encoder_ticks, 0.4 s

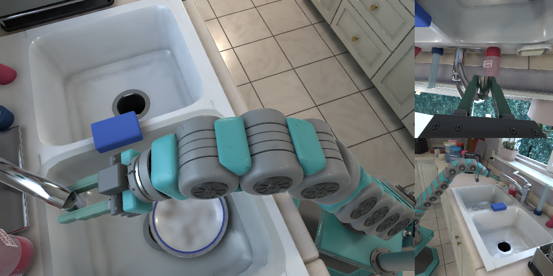R joints -63 12 14 -2 -24 26 -9, 692 362 1073, 78 45 -43, -50 87 0, 28. Torso joints 211. Camera 458 371 1496, 17 -39 -90, -94 -35 -2
1327,2187,2203,2026,1778,2345,1948,28,211

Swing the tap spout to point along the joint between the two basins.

1305,2176,2213,2035,1752,2336,1948,20,211
